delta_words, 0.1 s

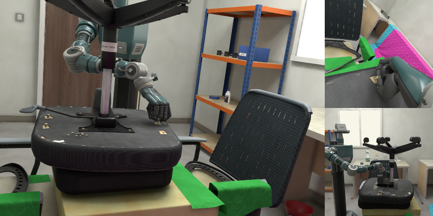R 21 323 1244, 7 100 -5, 83 -9 -55, 0, tips 12 36 106, 24 52 108, 7 45 75, -10 41 66, -22 40 59. Camera 1144, 2 21 98, 99 -11 0

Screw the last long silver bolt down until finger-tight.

R right 0t505502499i498497498m500500500r500500500l500500500
